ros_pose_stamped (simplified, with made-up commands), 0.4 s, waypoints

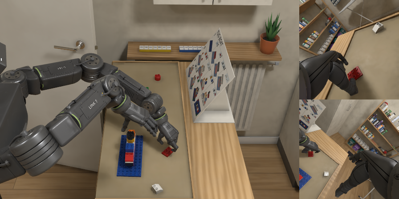R 537 -10 331, 0 0 -100, 100 0 0, 81, tips 13 -10 103, 18 89 104, 3 90 105, -11 90 102, -24 88 86. L 648 183 41, -1 0 -100, -77 64 1, 28, tips 12 -11 92, 13 -67 94, 5 -37 62, -8 -34 55, -18 -33 50. Base. Camera 563 -879 1172, 1 77 -64, 100 0 1
right_pose: {position: {x: 0.5374, y: -0.0096, z: 0.3310}, orientation: {x: -0.707, y: -0.707, z: 0.001, w: 0.000}}
right_gripper: {position: 0.0806}
right_thumb: {thumb_x: 0.0126, thumb_y: -0.0104, thumb_z: 0.1033}
right_index: {index_x: 0.0177, index_y: 0.0890, index_z: 0.1043}
right_middle: {middle_x: 0.0033, middle_y: 0.0896, middle_z: 0.1053}
right_ring: {ring_x: -0.0105, ring_y: 0.0899, ring_z: 0.1022}
right_little: {little_x: -0.0237, little_y: 0.0878, little_z: 0.0858}
left_pose: {position: {x: 0.6485, y: 0.1834, z: 0.0410}, orientation: {x: 0.423, y: -0.906, z: -0.002, w: 0.005}}
left_gripper: {position: 0.0281}
left_thumb: {thumb_x: 0.0124, thumb_y: -0.0113, thumb_z: 0.0923}
left_index: {index_x: 0.0127, index_y: -0.0673, index_z: 0.0943}
left_middle: {middle_x: 0.0051, middle_y: -0.0366, middle_z: 0.0619}
left_ring: {ring_x: -0.0084, ring_y: -0.0336, ring_z: 0.0549}
left_little: {little_x: -0.0177, little_y: -0.0331, little_z: 0.0496}
base: {forward: 0.0000, left: 0.0000, turn_left: 0.000}

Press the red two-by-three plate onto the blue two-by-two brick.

right_pose: {position: {x: 0.5368, y: -0.0095, z: 0.3312}, orientation: {x: -0.707, y: -0.707, z: 0.001, w: 0.000}}
left_pose: {position: {x: 0.6497, y: 0.1838, z: 0.0319}, orientation: {x: 0.422, y: -0.907, z: 0.000, w: 0.003}}
left_gripper: {position: 0.0192}
left_thumb: {thumb_x: 0.0126, thumb_y: -0.0108, thumb_z: 0.0913}
left_index: {index_x: 0.0132, index_y: -0.0667, index_z: 0.0909}
left_middle: {middle_x: 0.0056, middle_y: -0.0366, middle_z: 0.0627}
left_ring: {ring_x: -0.0083, ring_y: -0.0341, ring_z: 0.0560}
left_little: {little_x: -0.0177, little_y: -0.0331, little_z: 0.0505}
base: {forward: -0.0001, left: -0.0001, turn_left: 0.000}
